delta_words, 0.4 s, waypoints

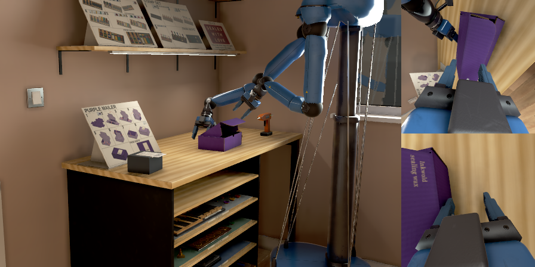R -1 448 2584, -27 82 -51, -89 -1 46, 70. L 212 295 2483, -60 74 31, 66 67 -34, 54. Base. Camera 493, 0 16 99, 100 -1 0

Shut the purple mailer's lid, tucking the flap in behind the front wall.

R left 1 tipaway 0 open 1 L left 4 up 3 away 2 tipaway 1 tipleft 1 B500500500
